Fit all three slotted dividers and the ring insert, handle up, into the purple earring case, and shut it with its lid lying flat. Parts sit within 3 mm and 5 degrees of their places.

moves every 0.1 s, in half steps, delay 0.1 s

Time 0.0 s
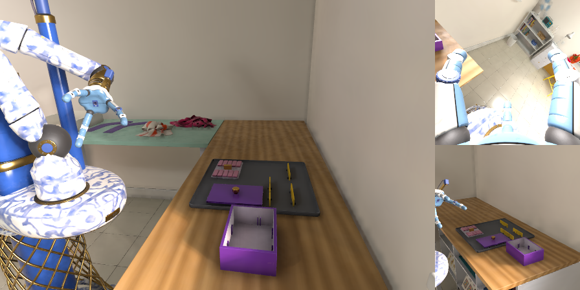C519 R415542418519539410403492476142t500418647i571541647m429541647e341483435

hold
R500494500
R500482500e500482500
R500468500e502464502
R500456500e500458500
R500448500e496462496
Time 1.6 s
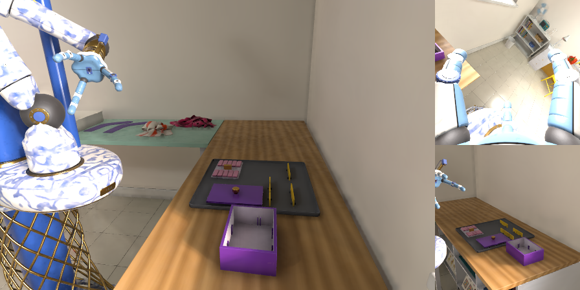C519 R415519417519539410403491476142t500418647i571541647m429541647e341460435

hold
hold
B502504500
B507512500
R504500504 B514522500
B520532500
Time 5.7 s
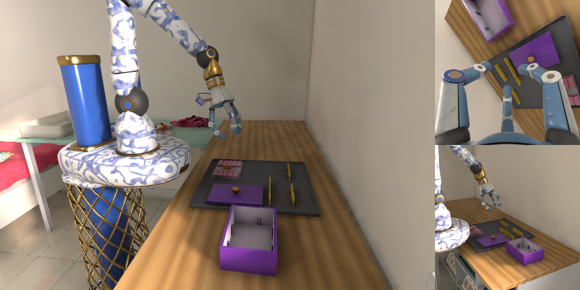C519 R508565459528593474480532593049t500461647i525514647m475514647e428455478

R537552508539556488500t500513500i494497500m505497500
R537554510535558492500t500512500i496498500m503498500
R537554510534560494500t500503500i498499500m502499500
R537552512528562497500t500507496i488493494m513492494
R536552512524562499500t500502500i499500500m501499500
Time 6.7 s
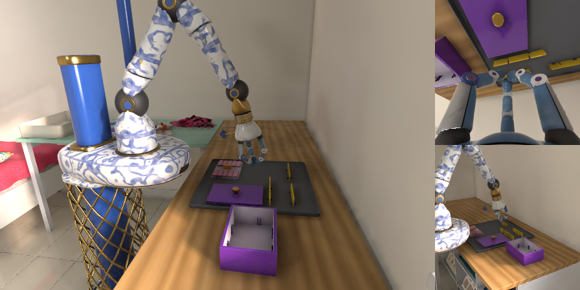C519 R529594465522597497582483554003t500487644i507504642m493504642e468467478

R542546516514562515500
R540542514510556517500
R534538514508548515500
R528530513505540513500
R521522510503530512500
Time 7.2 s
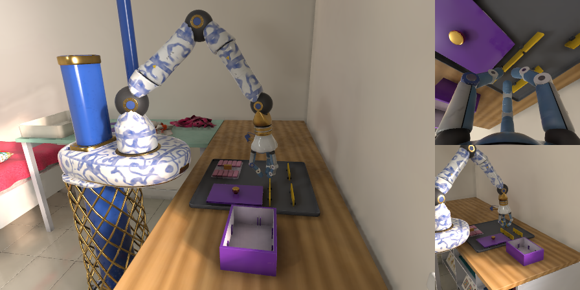C519 R539607469507600499600493500018t500483647i514508646m485508646e485482488

R515514506501520508500
R508508503500512504500
R504504502
R502500500500502500500
hold
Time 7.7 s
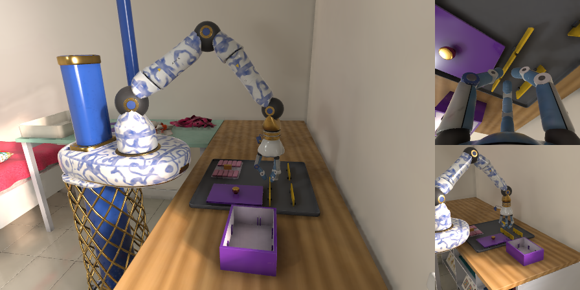C519 R543611470500600500598500482018t500483647i514508646m485508646e491489491

hold
hold
R500508500
R502518500
R504528500
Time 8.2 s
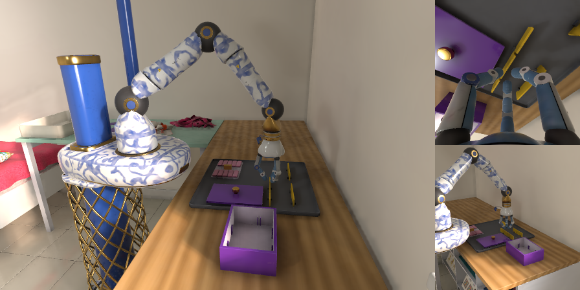C519 R543612470500600500598500482018t500483647i514508646m485508646e491489491

R504532500
R500532498
R500528498
R500520500
R500512500
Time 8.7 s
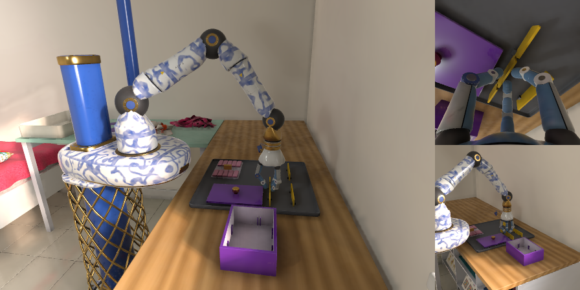C519 R543620470500600500598500482018t500483647i514508646m485508646e495495490

R500506500
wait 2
Rt500503500i498499500m502499500
Rt500505500i496498500m504498500
Rt500505500
Rt500505500i496498500m504498500
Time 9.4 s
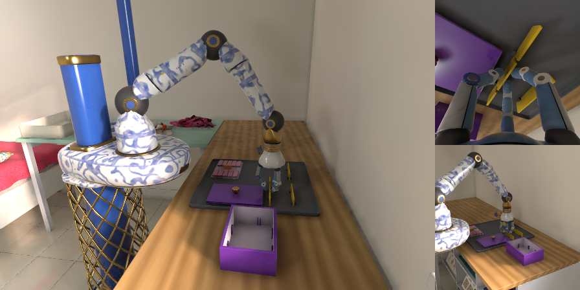C519 R544621470500600500598500482015t500485647i513508646m486508646e496496490

Rt500505500i496498500m504498500
Rt500501500i496498500m504498500
Ri501500500m504497500
Ri501500500m505497500
Rm505496500
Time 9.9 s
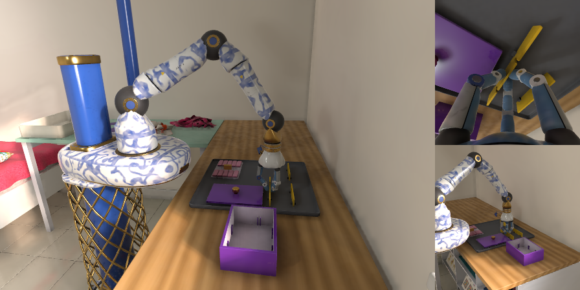C519 R544621470500600500598500482006t500488647i509506647m491506647e496496490

Rt500507496i493495496m507495495
Rt500519489i478487485m521487483
Rt500529480i467481470m531481468
Rt500531478i466480467m533479465
R500490500
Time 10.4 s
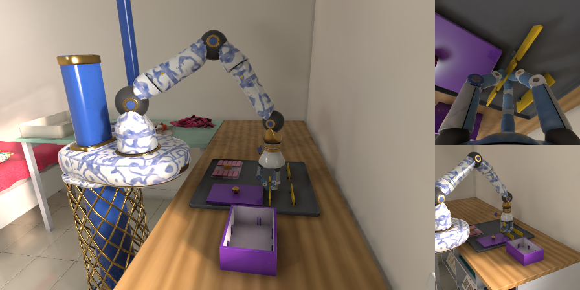C519 R544621470500600500598500482000t500490646i506504645m496504645e496496490

R500478500502500500500t500529479
R498460500
R500444498
R500440500
R500448500e477474512
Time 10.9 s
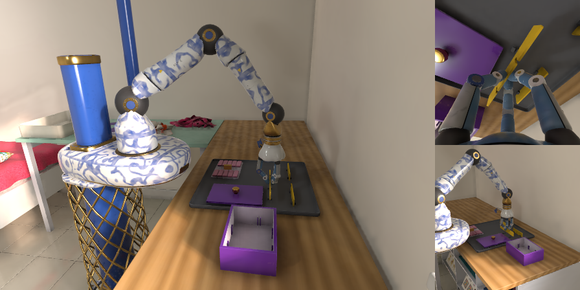C519 R544613470500600500598500482000t500491646i506504644m496504645e492490489

R500462498
R500476502
R500488500
hold
R500500500
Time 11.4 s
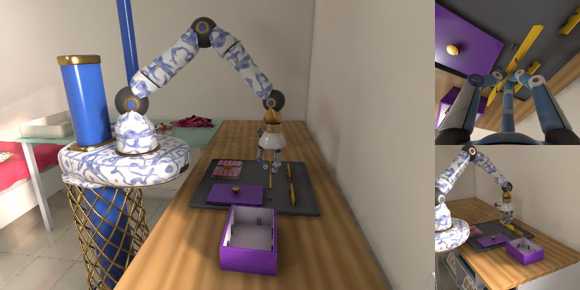C519 R543604470500600501598500482000t500491646i506504644m496504645e488486491

hold
R500500498
R497496490
R493492477500498500500
R487488455500496500500
R481484436500494500500
